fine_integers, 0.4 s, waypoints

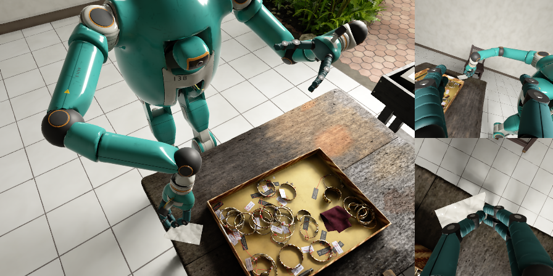R 525 -274 824, 12 -32 -94, -85 -52 7, 0, tips 0 -6 146, 12 7 146, -12 6 147. L 427 181 1137, 7 -100 -7, -96 -9 27, 126, tips 0 75 145, 12 -74 147, -12 -74 147. Camera 839 -343 1603, -54 31 -78, 51 86 0
52503,-27441,82371,25261,-13977,3954,0,0,-572,14584,1152,671,14636,-1151,590,14718,42651,18070,113655,14265,-10048,10369,12610,0,7515,14544,1151,-7409,14653,-1152,-7409,14653

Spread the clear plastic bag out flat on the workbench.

52499,-27431,82770,25263,-13974,3953,0,0,-146,14555,1152,103,14655,-1152,-30,14625,42652,18070,113654,14264,-10048,10369,12610,0,7516,14544,1152,-7410,14652,-1152,-7410,14652
